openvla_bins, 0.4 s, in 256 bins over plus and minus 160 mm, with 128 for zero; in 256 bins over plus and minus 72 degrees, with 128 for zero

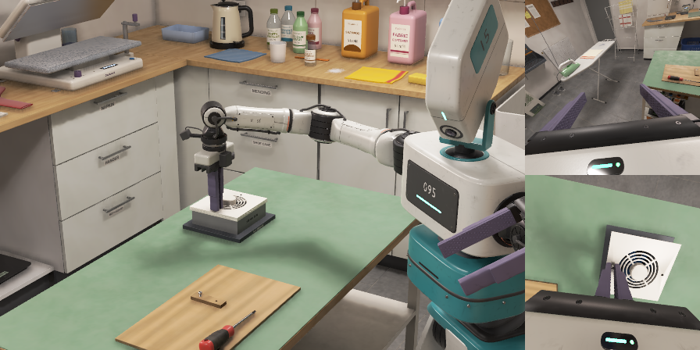R -126 82 2302, 1 93 36, 49 -32 81, 8. L 283 130 1220, -88 46 13, -1 -28 96, 128. Base. Camera 993, -1 -93 -36

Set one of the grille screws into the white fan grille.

129 128 128 129 210 160 1 128 128 128 128 128 128 255 128 128 128
